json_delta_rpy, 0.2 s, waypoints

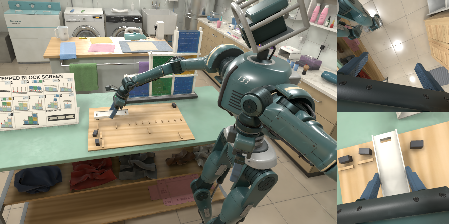R 577 -454 92, 48 0 -88, 1 -100 0, 57. L 239 302 373, 0 -1 -100, 57 82 -1, 110. Base. Camera 588 738 855, -24 -81 -53, -97 24 7

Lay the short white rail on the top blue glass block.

{"right": {"position": {"x": -35.5, "y": -15.2, "z": 38.0}, "rotation": {"roll": 0.1, "pitch": 0.1, "yaw": 0.1}, "grip": 0.43}, "left": {"position": {"x": -0.4, "y": 0.0, "z": 0.3}}, "base": {"forward": 0.1, "left": 0.0, "turn_left": 0.0}}
